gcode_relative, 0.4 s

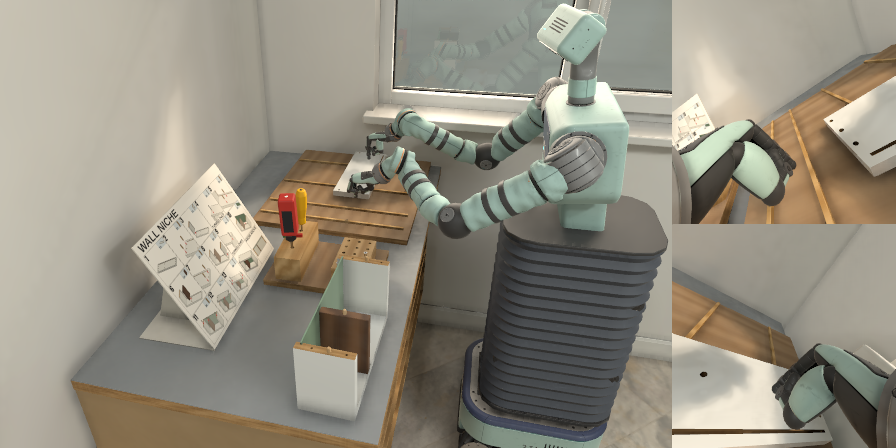R 637 -311 83, 26 8 -96, 84 -51 18, 0, tips 18 37 67, 14 40 105, 5 37 63. L 623 -33 79, 25 -19 -95, -96 -16 -23, 0, tips 18 -37 67, 14 -40 105, 5 -37 63. Base. Camera 293 1452 912, 22 -82 -52, -97 -25 -2

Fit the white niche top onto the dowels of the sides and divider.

T1 G91 G1 X-14.8 Y-63.5 Z-1.7
T1 M100 (index) -0.1 1.4 1.1
T2 G91 G1 X0.0 Y-0.3 Z0.0
